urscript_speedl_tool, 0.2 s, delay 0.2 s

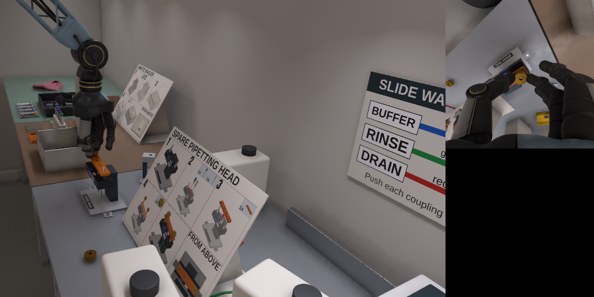R -353 437 1027, -1 100 0, 10 0 99, 21, tips 0 -21 176, 30 47 178, 0 23 178, -30 46 178. Camera 592, 3 37 93, 100 -8 0

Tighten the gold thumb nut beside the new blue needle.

speedl(in_tool([0.003, 0.002, 0.000, 0.00, -0.01, 1.80]), a=5)
rq_move(244)
set_thumb([0.000, 0.000, 0.000])
set_index([0.000, 0.000, 0.000])
set_middle([0.000, 0.000, 0.000])
set_ring([0.000, 0.000, 0.000])
